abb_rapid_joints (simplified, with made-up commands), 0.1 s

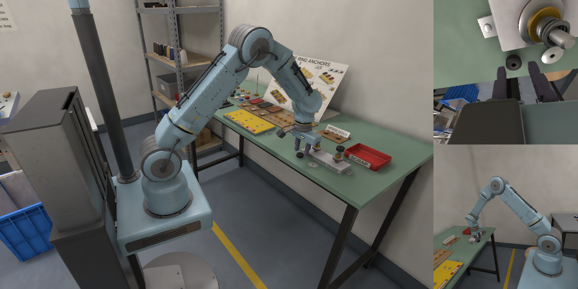R joints 3 39 7 98 -20 51 -18, 591 16 885, 0 0 -100, 20 -98 0, 35. Torso joints 483. Base. Camera 24 -607 1386, 29 81 -52, 93 -36 -3
MoveAbsJ [3.0,38.7,6.9,98.4,-19.6,50.7,-18.1], v10, fine, tool0;
g_MoveTo 35.0;
Set_torso [482.8];
Set_base [0.0,0.0,0.0];

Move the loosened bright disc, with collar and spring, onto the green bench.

MoveAbsJ [3.2,35.8,7.1,94.1,-21.3,59.2,-21.6], v300, fine, tool0;
g_MoveTo 39.8;
Set_base [0.1,0.0,0.0];
